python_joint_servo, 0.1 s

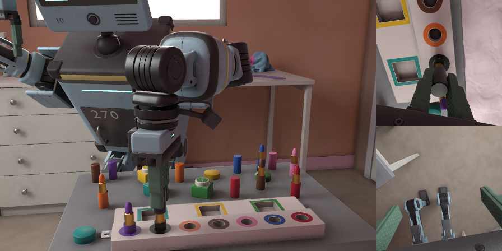R joints 163 34 -78 96 -57 115 -108, 455 -166 302, 0 0 -100, 0 -100 0, 110. L joints 145 29 -104 50 -76 93 -71, 702 314 84, 0 0 -100, 100 0 0, 19. Torso joints 186. Base. Camera 1234 485 346, -94 -22 -25, -22 98 -1
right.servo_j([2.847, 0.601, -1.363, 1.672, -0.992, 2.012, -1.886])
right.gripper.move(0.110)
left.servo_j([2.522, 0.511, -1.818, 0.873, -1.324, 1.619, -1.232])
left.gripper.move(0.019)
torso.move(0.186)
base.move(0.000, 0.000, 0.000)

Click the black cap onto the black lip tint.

left.servo_j([2.502, 0.520, -1.819, 0.891, -1.332, 1.595, -1.222])
left.gripper.move(0.000)
